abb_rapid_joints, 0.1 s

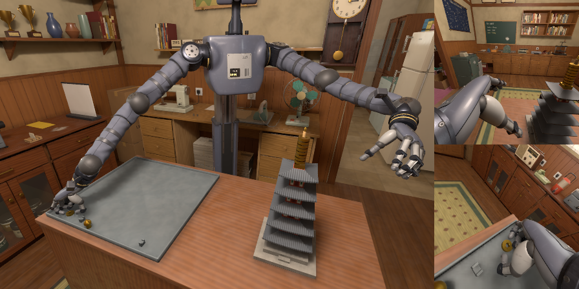R joints 30 53 -43 27 36 -46 94, 402 -766 1, 10 -2 -99, -20 -98 0, 22, tips 16 21 106, 17 73 107, 7 43 74, -10 40 66, -21 39 60. L joints 71 12 -30 17 97 -55 -34, 786 145 293, 3 -70 -71, -93 24 -28, 96, tips 15 12 123, 21 -106 124, 4 -106 125, -13 -107 122, -28 -104 102. Torso joints 806. Base. Camera 1151 -387 580, -88 23 -42, 26 97 -1
T_ROB_R: MoveAbsJ [30.5,53.1,-43.5,27.4,35.8,-46.0,94.3], vmax, fine, tool0;
T_ROB_R: g_MoveTo 22.4;
T_ROB_R: Set_thumb [16.3,20.9,106.3];
T_ROB_R: Set_index [16.6,73.3,107.4];
T_ROB_R: Set_middle [6.6,43.3,74.4];
T_ROB_R: Set_ring [-10.0,40.3,66.4];
T_ROB_R: Set_little [-21.5,39.3,60.0];
T_ROB_L: MoveAbsJ [70.9,12.4,-30.4,16.8,96.9,-55.2,-33.8], vmax, fine, tool0;
T_ROB_L: g_MoveTo 96.0;
T_ROB_L: Set_thumb [15.1,12.0,123.1];
T_ROB_L: Set_index [21.1,-105.7,124.2];
T_ROB_L: Set_middle [4.0,-106.2,125.3];
T_ROB_L: Set_ring [-12.5,-106.9,121.5];
T_ROB_L: Set_little [-28.1,-104.4,102.2];
Set_torso [805.7];
Set_base [0.0,0.0,0.0];

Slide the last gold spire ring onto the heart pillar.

T_ROB_R: MoveAbsJ [30.7,52.9,-43.5,26.9,35.8,-45.9,94.1], vmax, fine, tool0;
T_ROB_R: g_MoveTo 16.9;
T_ROB_R: Set_thumb [17.3,25.4,106.3];
T_ROB_R: Set_index [16.6,69.3,107.4];
T_ROB_R: Set_middle [6.6,43.3,74.5];
T_ROB_R: Set_ring [-10.0,40.4,66.4];
T_ROB_R: Set_little [-21.2,39.3,60.0];
T_ROB_L: MoveAbsJ [71.0,12.3,-30.4,16.5,96.9,-55.2,-33.9], vmax, fine, tool0;
